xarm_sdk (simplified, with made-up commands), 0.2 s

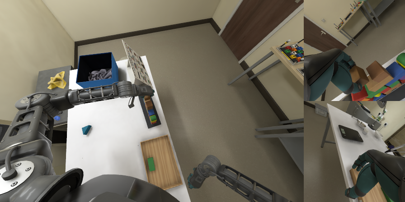R 88 -301 113, 1 0 -100, -98 17 -1, 60, tips 15 9 125, 23 84 125, 6 85 125, -10 40 65. L 480 136 261, 17 9 -98, -57 82 -2, 37, tips 16 -19 124, 23 -72 125, 6 -72 125, -10 -43 56. Base. Head 17 69. Camera 213 17 903, 35 11 -93, 30 -95 0
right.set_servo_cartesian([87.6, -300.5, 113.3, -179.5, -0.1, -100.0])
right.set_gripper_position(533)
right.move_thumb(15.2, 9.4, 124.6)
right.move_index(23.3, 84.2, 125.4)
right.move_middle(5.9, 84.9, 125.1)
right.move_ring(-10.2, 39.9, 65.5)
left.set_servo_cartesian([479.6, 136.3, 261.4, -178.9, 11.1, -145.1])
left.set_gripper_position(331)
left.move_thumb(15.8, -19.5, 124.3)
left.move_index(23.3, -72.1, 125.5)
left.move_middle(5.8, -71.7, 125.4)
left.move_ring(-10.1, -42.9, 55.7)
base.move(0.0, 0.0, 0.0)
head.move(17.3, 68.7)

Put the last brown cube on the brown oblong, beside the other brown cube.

right.set_servo_cartesian([87.6, -300.8, 113.4, -179.5, -0.1, -100.0])
right.set_gripper_position(535)
right.move_thumb(15.1, 9.6, 124.6)
right.move_index(23.3, 84.1, 125.4)
right.move_ring(-10.2, 39.9, 65.6)
left.set_servo_cartesian([480.0, 135.8, 238.0, -178.9, 11.1, -145.5])
left.set_gripper_position(199)
left.move_thumb(17.6, -44.2, 118.3)
left.move_index(22.2, -60.7, 123.1)
left.move_middle(5.7, -60.3, 121.6)
left.move_ring(-10.1, -42.6, 55.9)
